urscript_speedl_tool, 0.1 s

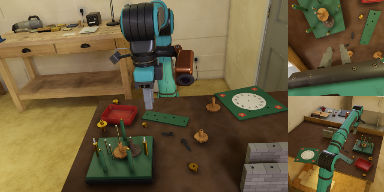R -20 349 551, 0 100 0, 12 0 99, 24. Base. Camera 1453, -5 51 86, 99 10 0

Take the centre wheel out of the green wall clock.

speedl(in_tool([0.201, -0.083, 0.021, 0.01, 0.01, 0.17]), a=5)
rq_move(201)
set_base([0.000, 0.000, 0.00])
